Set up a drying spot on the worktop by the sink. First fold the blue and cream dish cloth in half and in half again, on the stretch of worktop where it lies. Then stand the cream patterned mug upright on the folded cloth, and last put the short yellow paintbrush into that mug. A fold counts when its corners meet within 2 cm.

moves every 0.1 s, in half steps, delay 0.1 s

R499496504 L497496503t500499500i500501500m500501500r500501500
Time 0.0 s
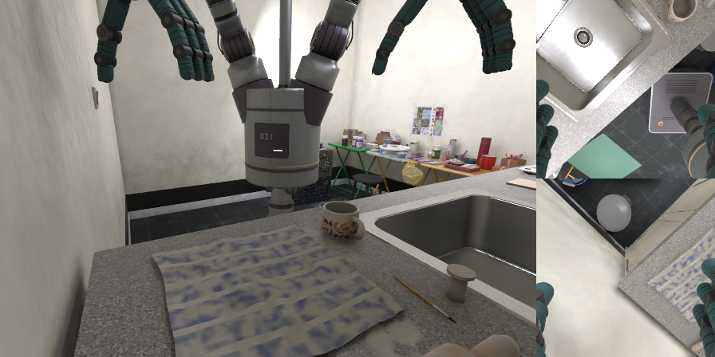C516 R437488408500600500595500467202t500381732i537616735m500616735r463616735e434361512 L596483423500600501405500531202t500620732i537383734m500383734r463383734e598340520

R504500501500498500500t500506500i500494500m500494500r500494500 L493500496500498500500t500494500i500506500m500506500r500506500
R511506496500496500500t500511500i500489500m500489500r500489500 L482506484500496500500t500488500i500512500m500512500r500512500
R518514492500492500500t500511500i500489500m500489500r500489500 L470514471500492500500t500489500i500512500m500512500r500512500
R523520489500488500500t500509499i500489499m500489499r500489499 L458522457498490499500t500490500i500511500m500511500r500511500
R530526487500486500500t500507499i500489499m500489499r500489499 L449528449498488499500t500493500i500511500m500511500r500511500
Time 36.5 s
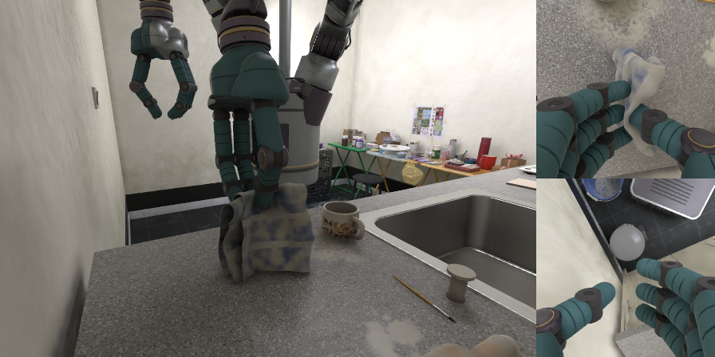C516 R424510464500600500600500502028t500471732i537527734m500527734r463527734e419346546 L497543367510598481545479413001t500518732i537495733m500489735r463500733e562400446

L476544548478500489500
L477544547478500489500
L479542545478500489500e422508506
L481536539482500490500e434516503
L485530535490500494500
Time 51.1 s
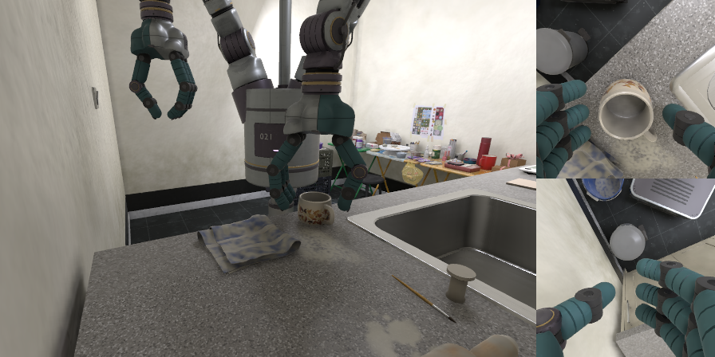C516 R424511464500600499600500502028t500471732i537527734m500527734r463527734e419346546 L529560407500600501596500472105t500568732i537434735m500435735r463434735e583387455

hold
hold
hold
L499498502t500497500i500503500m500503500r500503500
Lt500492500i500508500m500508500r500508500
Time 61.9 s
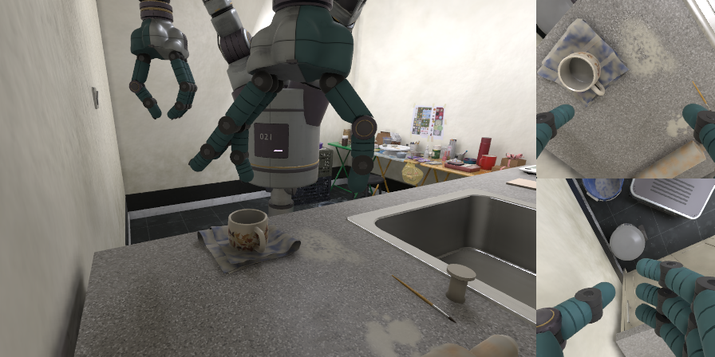C516 R424511464500600499600500502028t500471732i537527734m500527734r463527734e419346546 L514531361500600501597500474152t500596732i537336707m500415734r463342712e571398447

L553500464t500492499m500513500
L553502467497498500500t500492500m500513500
L553504467497496500500t500491500m500512500
L552508466t500490500m500512500
L552512466t500489500m500512500
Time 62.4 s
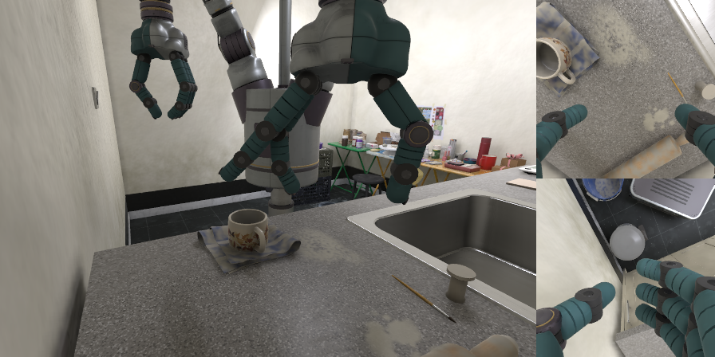C516 R424510464500600499600500502028t500471732i537527734m500527734r463527734e419346546 L529532351499600500597501477122t500585732i537336707m500434734r463342712e575404445

L550514467t500489500m500512500
L549516469t500489500m500512500
L549516469t500490500m500512493
L546520469t500489500m500512486
L546520469t500488500m500511479
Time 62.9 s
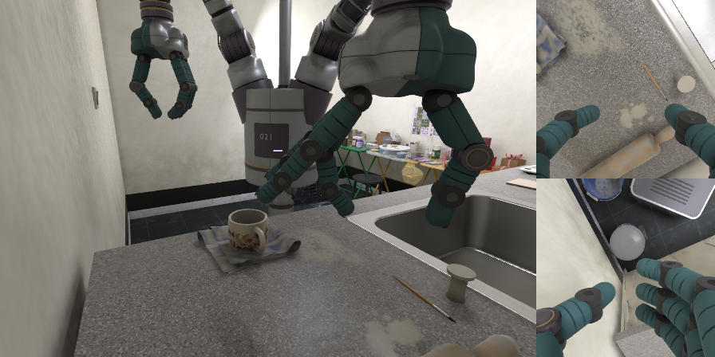C516 R424510464500600499600500502028t500471732i537527734m500527734r463527734e419346546 L543538341499600501597501477088t500570732i537336707m500453731r463342712e578414442

L542524473t500488500m500511483
L537522476t500488500m500510490
L529522483t500488496m500510497
L523520486t500488489m500506499
L519518487t500489484m500505500
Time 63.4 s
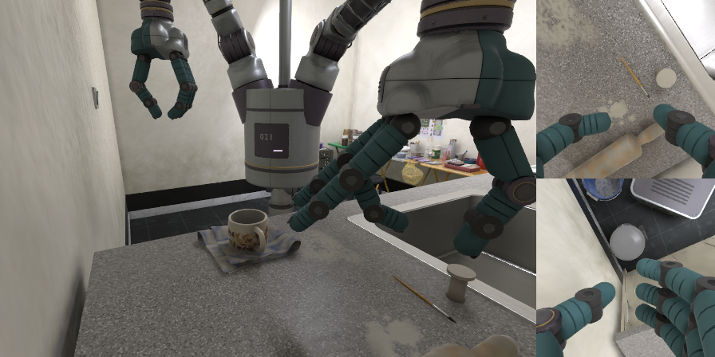C516 R425510464500600499600500502028t500471732i537527734m500527734r463527734e419346546 L553545334499600501597501477053t500552730i537336707m500470711r463342712e578425439

L516520490t500488480
L517522493t500489485m500502500
L515524495t500491492
L514522493t500494498
L510522495498500499500t500495500
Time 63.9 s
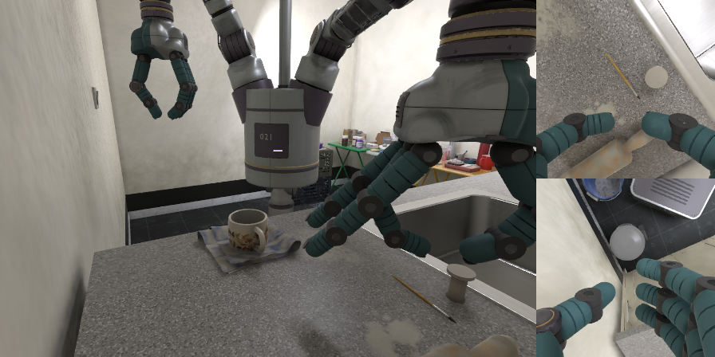C516 R425510464500600499600500502028t500471732i537527734m500527734r463527734e419346546 L558552331499600500597501477032t500534707i537336707m500474711r463342712e576433438

L507518498t500496501
L503512500t500496501r500496496
L502504501
Lr500496496
Lr500496496
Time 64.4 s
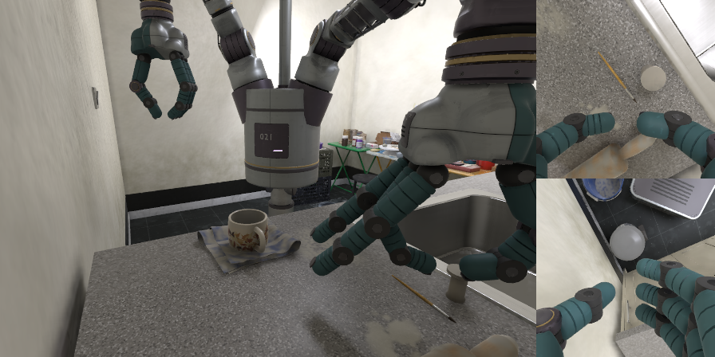C516 R425510464500600500600500502028t500471732i537527734m500527734r463527734e419346546 L559556329500600500597500477027t500529708i537336707m500474711r463343713e575439437

Lr500496496
Lr500496496
Lr500496496
L499496507
L498494509r500493494
L498494506
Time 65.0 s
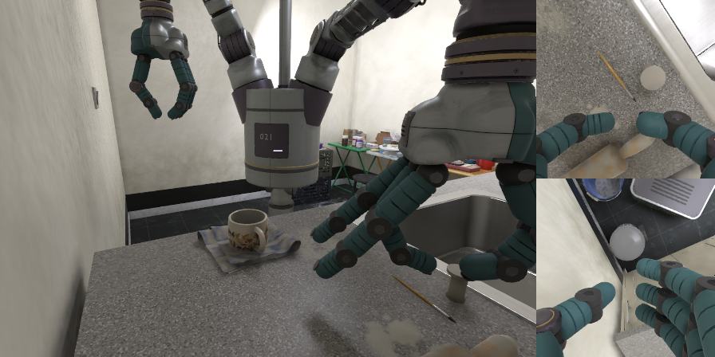C516 R425510464500600500600500502028t500471732i537527734m500527734r463527734e419346546 L559556330500600500597500477026t500528708i537336707m500474711r463348717e575438437

hold
Lr500495495
hold
L500502506
L500516506r500493494
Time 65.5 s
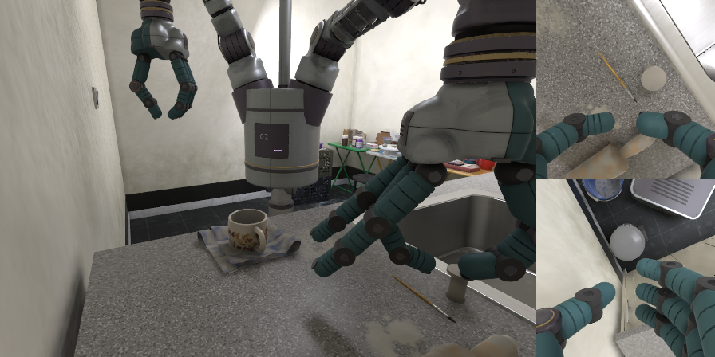C516 R425510464500600500600500502028t500471732i537527734m500527734r463527734e419346546 L559556330500600500597500477026t500528708i537336707m500474711r463347716e575438437

L503528505
L505534504500498500500
L505534504r500494495
L503532505r500496496
L502526507r500494494
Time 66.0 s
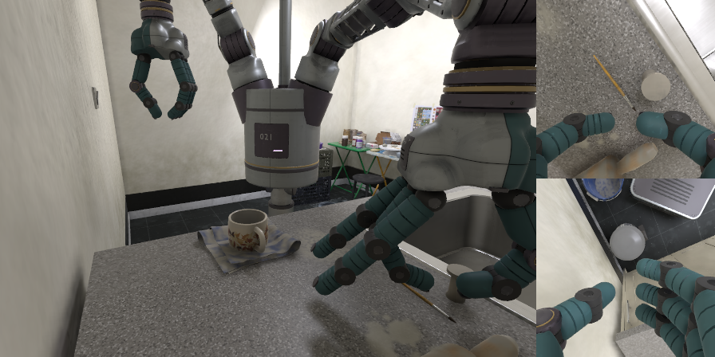C516 R425510464500600499600500502028t500471732i537527734m500527734r463527734e419346546 L560564330500600501597501478026t500528708i537336707m500474711r463345715e574445436

L501520508r500494494
L501514508r500494495
L502512510
L499508510
Lr500494494
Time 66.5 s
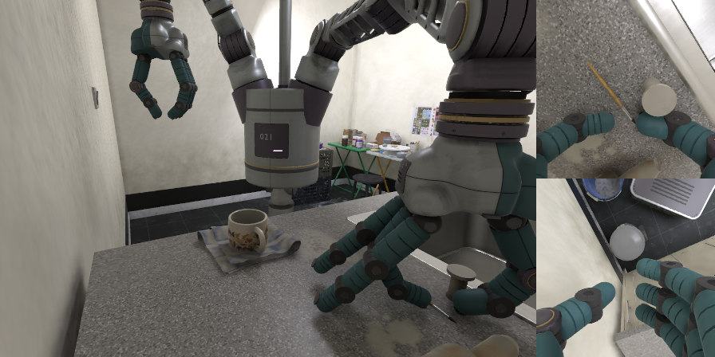C516 R425510464500600500600500502028t500471732i537527734m500527734r463527734e419346546 L561571331500600500597500478026t500528708i537336707m500474711r463345715e575447436

L499494504r500494494
hold
Lr500493494
L499496504r500493494
L499498504
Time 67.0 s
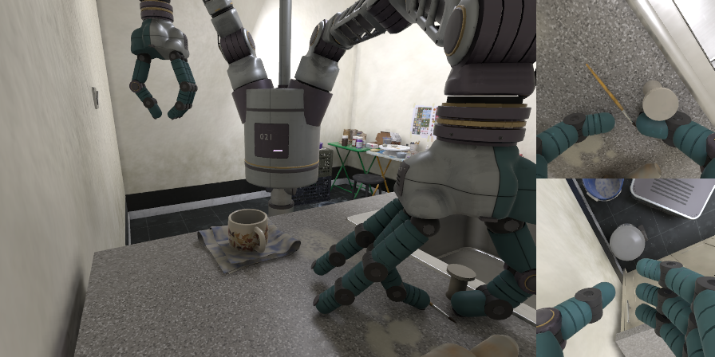C516 R425510464500600500600500502028t500471732i537527734m500527734r463527734e419346546 L561572332500600500597500478026t500528708i537336707m500474711r463345715e575447436

L499500504r500494494
Lr500494494
L499498504
L499498504r500490491
L499500504
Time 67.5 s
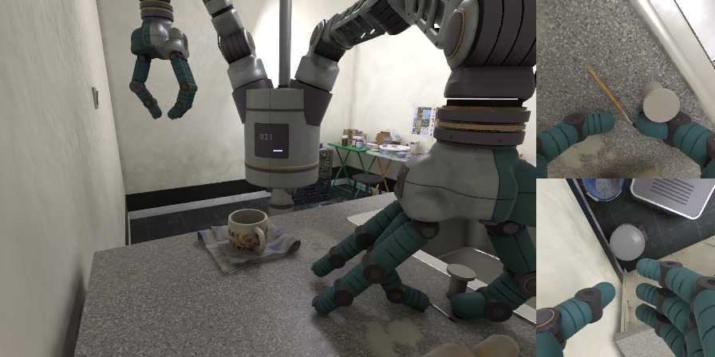C516 R425510464500600500600500502028t500471732i537527734m500527734r463527734e419346546 L560573332500600500597500478026t500528708i537336707m500474711r463344714e575448436

Lr500496496
Lr500495495
hold
Lr500494494
Lr500494494
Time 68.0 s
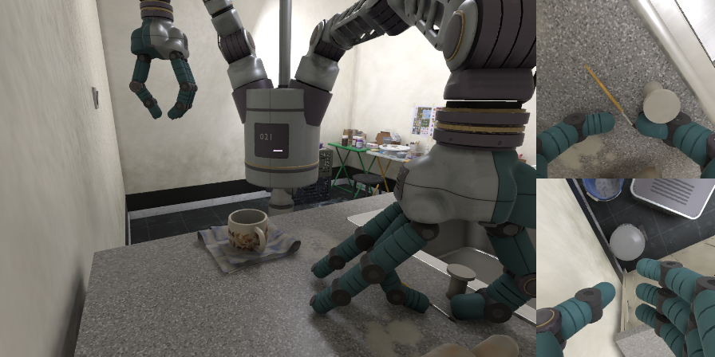C516 R425510464500600500600500502028t500471732i537527734m500527734r463527734e419346546 L561573331500600500597500478026t500528708i537336707m500474711r463341711e575448436

Lr500494494
L499498504r500494494
hold
Lt500501500
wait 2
Lt500495500m500505500r500495495
hold
L499500504m500505500
Lt500497500m500505500
L500498506t500497500m500505500
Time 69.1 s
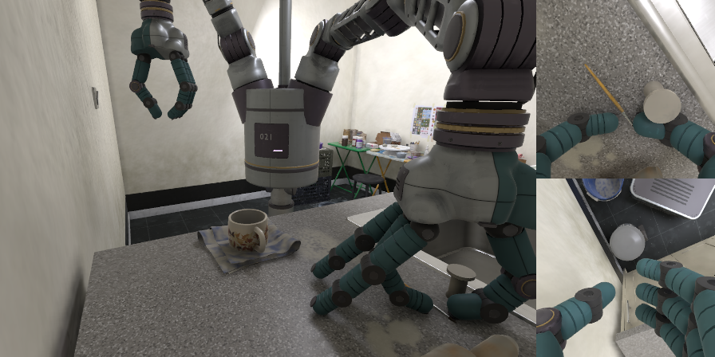C516 R425510464500600500600500502028t500471732i537527734m500527734r463527734e419346546 L560573331500600500597500478017t500524707i537336707m500479710r463342712e575448436

Lm500505500
Lt500497500m500505500
Lt500496500m500505500
L499500504m500505500
Lt500496500m500505500
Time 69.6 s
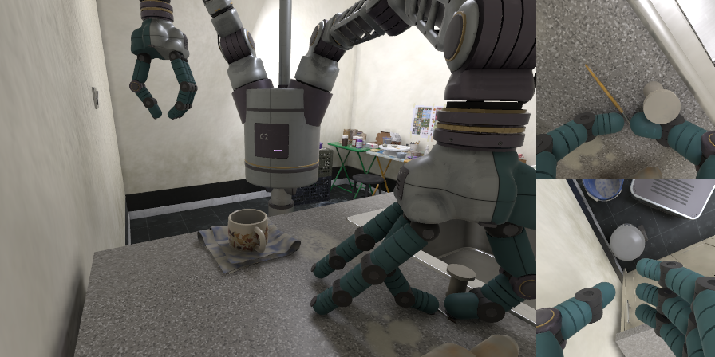C516 R425510464500600500600500502028t500471732i537527734m500527734r463527734e419346546 L561573331500600500597500478005t500520707i537336707m500486710r463342712e575448436

L499498504t500496500
hold
Lt500496500
Lt500496500
L500500506t500496500
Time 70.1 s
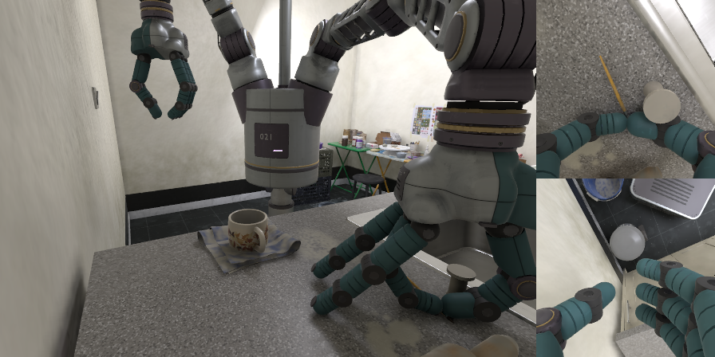C516 R425510464500600500600500502028t500471732i537527734m500527734r463527734e419346546 L561573331500600500597500477000t500516708i537336707m500490710r463342712e575448436

Lt500498499i500501500m500504498
Lt500492495i500504504m500515492r500498498
L498498506t500487491i500509508m500524485r500503503
Lt500485490i500510508m500525483r500508506
Lt500484490i500510508m500525483r500510508
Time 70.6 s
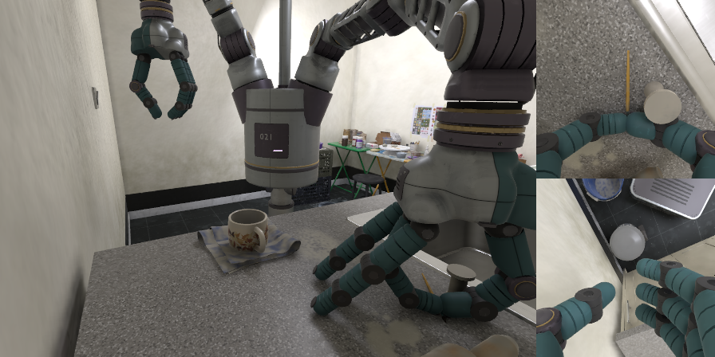C516 R424510464500600500600500502028t500471732i537527734m500527734r463527734e419346546 L560573332499600500597501478000t500514707i537341712m500492710r463343713e575448436

Li500513509r500511508
Li500510507r500510507
Li500508506m500526482r500509506
L503494503498500496500
L503488500498500493500
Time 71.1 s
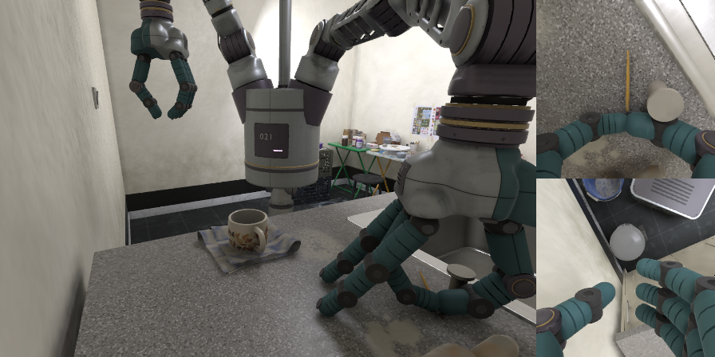C516 R424510464500600499600500502028t500471732i537527734m500527734r463527734e419346546 L559572332496600501597504477000t500513707i537355722m500492710r463356723e576449436

L503478500
L497470500498498493500
L492456501494498495500
L483444507491500498500
L477428511486500501500
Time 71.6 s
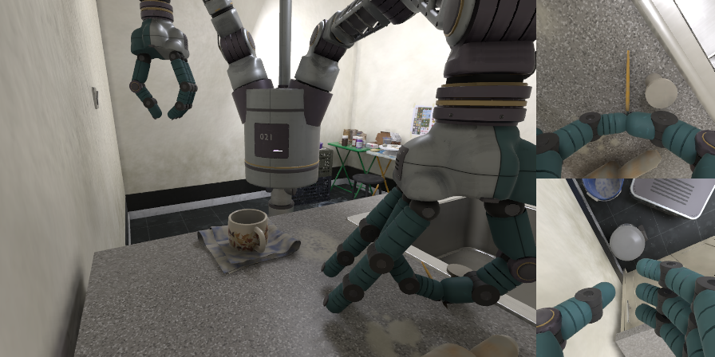C516 R425511464500600500600500502028t500471732i537527734m500527734r463527734e419346546 L559565331499600498598500478000t500513707i537357724m500492710r463364728e577442437

L466418518485500502500
L459422525480498504500
L455436530478498504500
L452448533475500507500
L444448539472500507500
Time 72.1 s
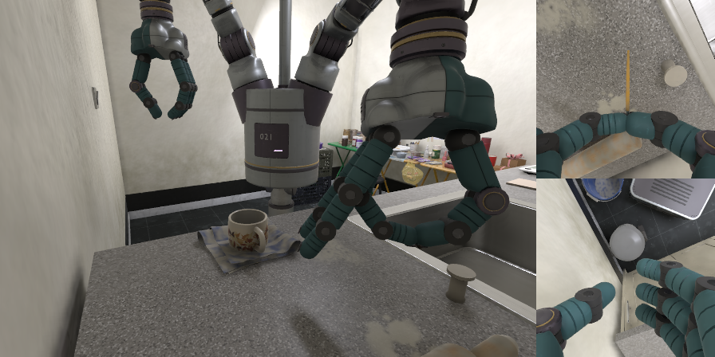C516 R425510464500600500600500502028t500471732i537527734m500527734r463527734e419346546 L549548335498597478598497480000t500513707i537357724m500492710r463364728e584409445

L438448546471498506500
L442456545476500506500
L454470534483500504500e462452522
L467482522487500502500e465472512
L472486520489500501500e454474510
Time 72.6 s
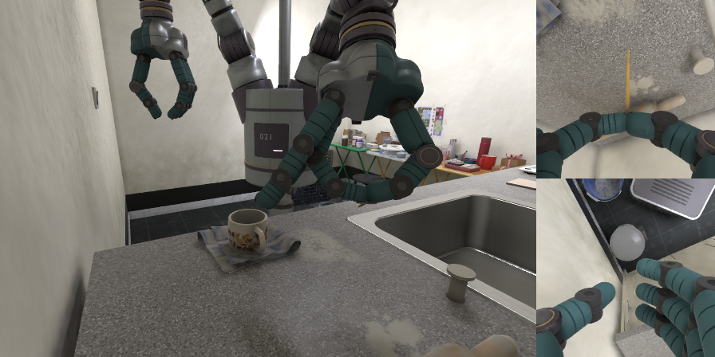C516 R424510464500600500600500502028t500471732i537527734m500527734r463527734e419346546 L535537344493589455598498482000t500513707i537357724m500492710r463364728e576383456

L470484522489500501500e437470514
L472484520490500502500e433476513
L476488519492498501500e441486509
L483496520e470496503
L486500519496498499500e508506497
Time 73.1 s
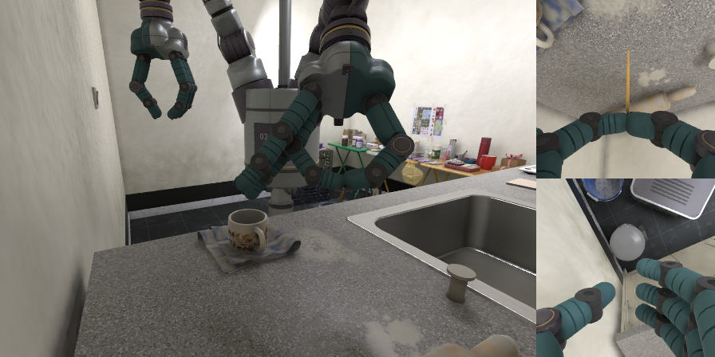C516 R424510464500600500600500502028t500471732i537527734m500527734r463527734e419346546 L528534348492584446598499483000t500513707i537357724m500492710r463364728e560374461

L488496516494500500500e534510492
L485494514493500502500e536512492
L482490514492500503500e534512492
L480492514492500503500e528514493
L481490513492500501500e524514491
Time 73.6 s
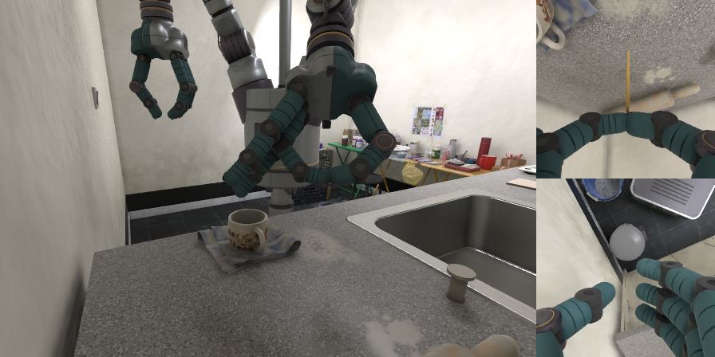C516 R424510464500600500600500502028t500471732i537527734m500527734r463527734e419346546 L524533351492580441599498484000t500513707i537357724m500492710r463364728e568375461

L476494519490500502500e523518489
L448494534480500504500e527530481
L422496546471500506500e516546469
L407498551466498508500e489560458
L408504550468498506500e467568452
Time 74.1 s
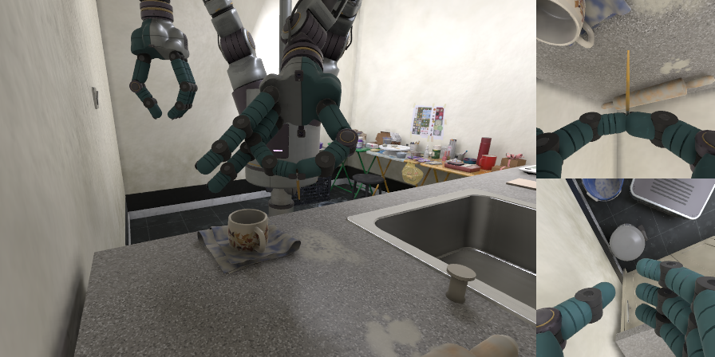C516 R425510464500600500600500502028t500471732i537527734m500527734r463527734e419346546 L510532359491569428599498486000t500513707i537357724m500492710r463364728e574380458

L419508546472500505500e453568456
L434506538476502503500
L454504528482502503500
L470502519489500504500
L486500509
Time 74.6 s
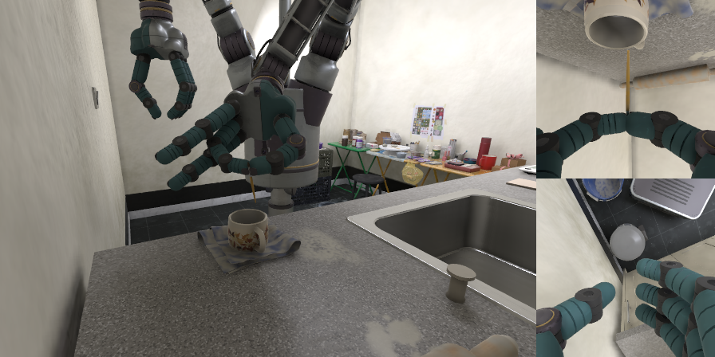C516 R424510464500600499600500502028t500471732i537527734m500527734r463527734e419346546 L492533368489552415599499487000t500513707i537357724m500492710r463364728e564394449

hold
hold
L503498503
hold
L504500501498500499500
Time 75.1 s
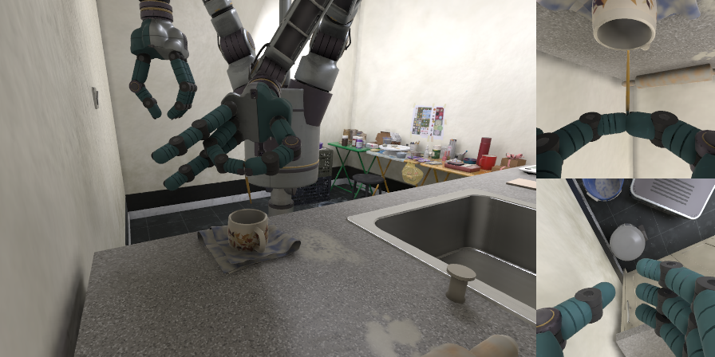C516 R424510464500600500600500502028t500471732i537527734m500527734r463527734e419346546 L491533368489551415599500487000t500513707i537357724m500492710r463364728e562396448

hold
hold
L502496501
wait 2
L499506504499502502500
L496522510
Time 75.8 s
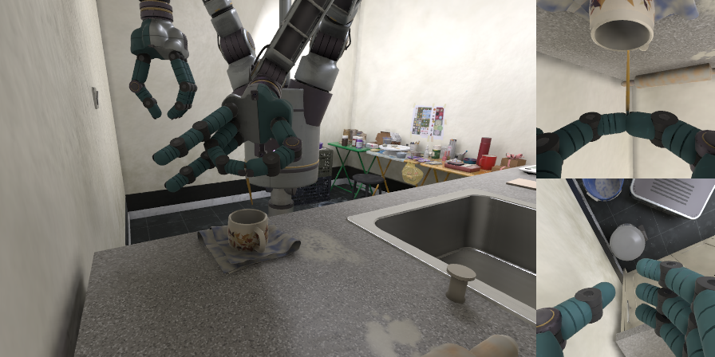C516 R424510464500600500600500502028t500471732i537527734m500527734r463527734e419346546 L492533368489550414599499487000t500513707i537357724m500492710r463364728e562396447

L498538511500504503500
L496546510
L499548507
L500548506
L502542504
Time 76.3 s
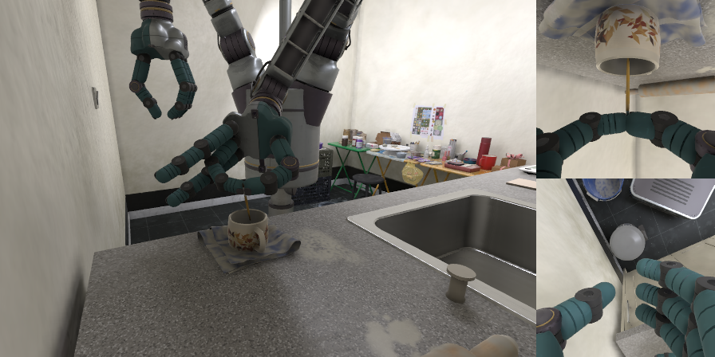C516 R424510464500600499600500502028t500471732i537527734m500527734r463527734e419346546 L490544370487550414599500485000t500513707i537357724m500492710r463364728e561406443

L500534503
L500520503
hold
hold
hold
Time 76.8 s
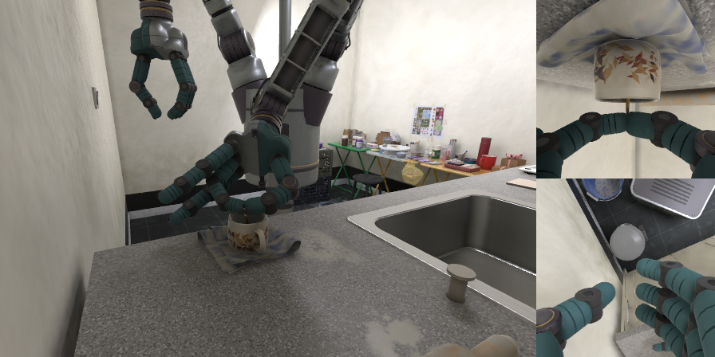C516 R424510464500600499600500502028t500471732i537527734m500527734r463527734e419346546 L490552370487550414599500485000t500513707i537357724m500492710r463364728e559413441

hold
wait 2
L499496502
hold
hold
Lt500485490i500501500m500525483r500493495
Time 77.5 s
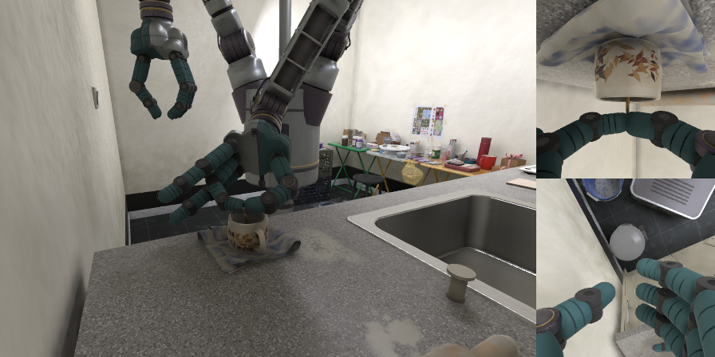C516 R424510464500600500600500502028t500471732i537527734m500527734r463527734e419346546 L490552370487550414599500485000t500513707i537357724m500492710r463364728e559413441

Lt500493496m500513493r500497498
Lt500501500i500499499m500501500r500499500
Li500499500m500499500
Lt500502500i500502502m500498500
Lt500502500i500501501m500497500
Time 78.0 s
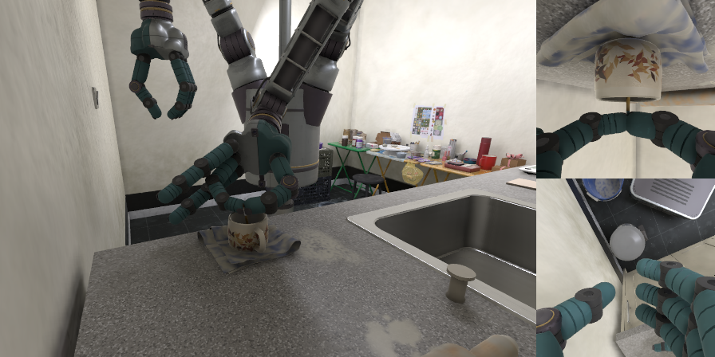C516 R424510464500600500600500502028t500471732i537527734m500527734r463527734e419346546 L490552370487550414599500485000t500514708i537357724m500492710r463364728e559413441

Lt500504500i500497498m500494500r500496498
Lt500509500i500489492m500489500r500485490
Lt500513500i500486489m500485500r500481487
Lt500510500i500490492r500488491
Li500493494r500492494
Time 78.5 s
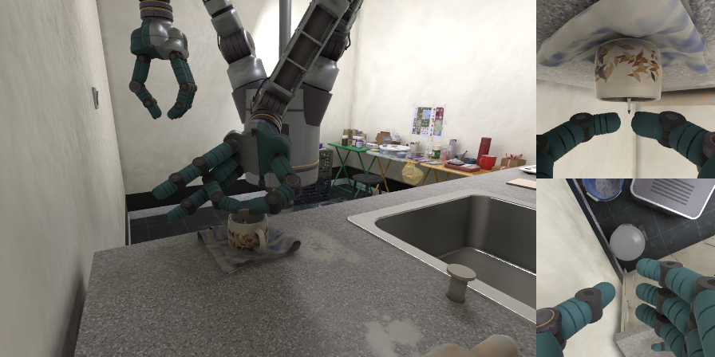C516 R424510464500600500600500502028t500471732i537527734m500527734r463527734e419346546 L490552370487550414599500485017t500524708i537351719m500479710r463349718e559413441

Li500493494m500498500r500493494
Li500484486
Li500483486
Lr500493494
L503488508i500494494
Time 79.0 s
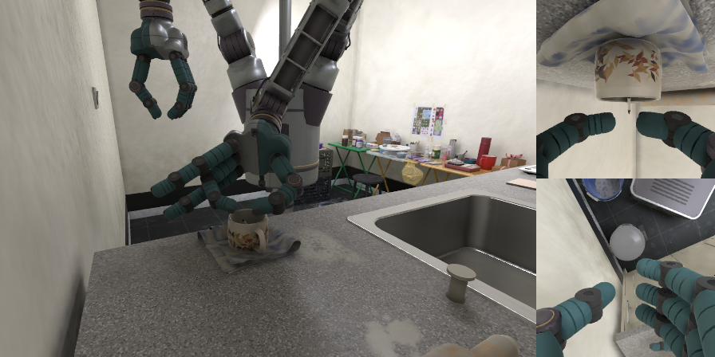C516 R424510464500600500600500502028t500471732i537527734m500527734r463527734e419346546 L490552370487550414599500485025t500528708i537341711m500475711r463346716e559413441

L504476520i500497497
L506464529i500497497r500494494
L506454532r500494494
L506446535i500494494
L505440537r500489490
